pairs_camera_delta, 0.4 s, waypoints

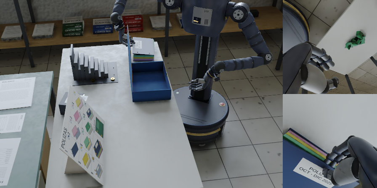R -61 -354 2348, 85 42 31, -52 66 54, 5, tips 15 35 124, 21 56 126, 4 56 126, -13 57 121, -27 52 109. L 322 -55 2171, -97 12 21, -22 -78 -59, 24, tips 15 -28 124, 21 -66 125, 4 -66 125, -12 -67 122, -28 -69 109. Base. Camera 2046, -2 -78 -62

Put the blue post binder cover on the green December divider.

R: position x=-13 y=-17 z=+22 rotation rx=+0.4 ry=+0.1 rz=-0.4 grip=+8 thumb thumb_x=+0 thumb_y=-2 thumb_z=+0 index index_x=+0 index_y=+5 index_z=+0 middle middle_x=+0 middle_y=+5 middle_z=-1 ring ring_x=+0 ring_y=+5 ring_z=+0 little little_x=+0 little_y=+11 little_z=+0 | L: position x=+0 y=+0 z=+0 rotation rx=-0.1 ry=+0.2 rz=+0.4 grip=+1 thumb thumb_x=+0 thumb_y=+0 thumb_z=+0 index index_x=+0 index_y=+0 index_z=+0 middle middle_x=+0 middle_y=+0 middle_z=+0 ring ring_x=+0 ring_y=+0 ring_z=+0 little little_x=+0 little_y=+0 little_z=+0 | base forward=+0 left=+0 turn_left=-0.1
